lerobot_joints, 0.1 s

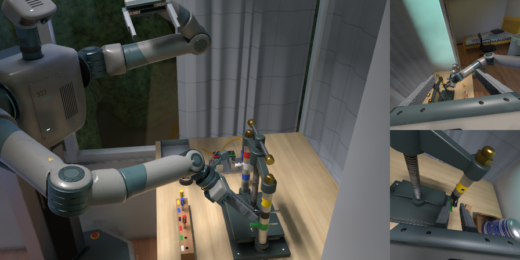R joints 82 13 -97 80 -140 53 46, 824 60 965, 69 26 -68, 55 -79 26, 29. L joints 94 48 -15 138 -82 97 45, 428 184 1447, 69 -61 -40, -69 -72 -9, 128. Torso joints 751. Camera 1070 -727 1756, -42 75 -52, 88 48 -1
{"right_j1.pos": 82.0, "right_j2.pos": 13.0, "right_j3.pos": -96.7, "right_j4.pos": 80.3, "right_j5.pos": -139.5, "right_j6.pos": 53.1, "right_j7.pos": 45.6, "right_grip.pos": 23, "left_j1.pos": 93.6, "left_j2.pos": 47.6, "left_j3.pos": -15.3, "left_j4.pos": 137.7, "left_j5.pos": -82.2, "left_j6.pos": 97.2, "left_j7.pos": 45.1, "left_grip.pos": 100, "t1.pos": 751.1}

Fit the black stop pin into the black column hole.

{"right_j1.pos": 82.5, "right_j2.pos": 19.2, "right_j3.pos": -96.2, "right_j4.pos": 93.1, "right_j5.pos": -142.1, "right_j6.pos": 58.4, "right_j7.pos": 49.9, "right_grip.pos": 23, "left_j1.pos": 93.7, "left_j2.pos": 47.6, "left_j3.pos": -15.4, "left_j4.pos": 137.7, "left_j5.pos": -82.2, "left_j6.pos": 97.2, "left_j7.pos": 45.1, "left_grip.pos": 100, "t1.pos": 751.0}
